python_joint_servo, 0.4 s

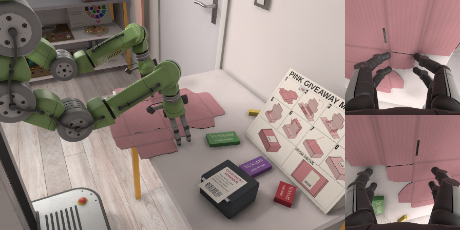R joints -6 -15 50 73 148 117 64, 517 -118 769, 22 14 -97, 7 98 16, 126, tips 19 -73 146, 18 71 146, -18 71 146, -18 -71 146. L joints 1 -3 34 80 53 -123 -49, 537 164 764, 21 -17 -96, 7 98 -16, 48, tips 18 31 147, 18 -33 147, -18 -33 147, -18 33 147. Torso joints 640. Base. Camera 132 -898 1434, 35 74 -58, 91 -41 2
right.servo_j([-0.113, -0.258, 0.877, 1.281, 2.577, 2.042, 1.117])
right.gripper.move(0.126)
right.move_thumb(0.019, -0.073, 0.146)
right.move_index(0.018, 0.071, 0.146)
right.move_middle(-0.018, 0.071, 0.146)
right.move_ring(-0.018, -0.071, 0.146)
left.servo_j([0.024, -0.060, 0.597, 1.397, 0.921, -2.139, -0.863])
left.gripper.move(0.048)
left.move_thumb(0.018, 0.031, 0.147)
left.move_index(0.018, -0.033, 0.147)
left.move_middle(-0.018, -0.033, 0.147)
left.move_ring(-0.018, 0.033, 0.147)
torso.move(0.640)
base.move(0.000, 0.000, 0.000)

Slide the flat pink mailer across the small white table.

right.servo_j([-0.084, -0.254, 0.888, 1.258, 2.613, 2.063, 0.955])
right.move_thumb(0.018, -0.072, 0.146)
right.move_index(0.018, 0.072, 0.147)
right.move_middle(-0.018, 0.072, 0.147)
right.move_ring(-0.018, -0.072, 0.147)
left.servo_j([0.013, -0.216, 0.653, 1.515, 0.905, -2.151, -0.720])
left.gripper.move(0.052)
left.move_thumb(0.019, 0.035, 0.148)
